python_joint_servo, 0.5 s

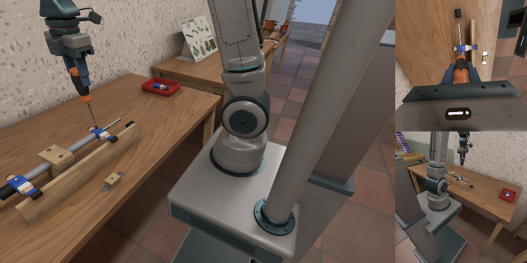R joints -9 13 8 101 -2 66 -71, 497 127 254, 0 0 -100, -100 2 0, 31. Torso joints 493. Base. Camera -30 470 490, 35 -73 -59, -89 -45 3
arm.servo_j([-0.164, 0.222, 0.137, 1.770, -0.030, 1.150, -1.245])
arm.gripper.move(0.031)
torso.move(0.493)
base.move(0.000, 0.000, 0.000)

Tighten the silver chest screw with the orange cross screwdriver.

arm.servo_j([-0.165, 0.229, 0.137, 1.778, -0.031, 1.136, -1.244])
arm.gripper.move(0.021)
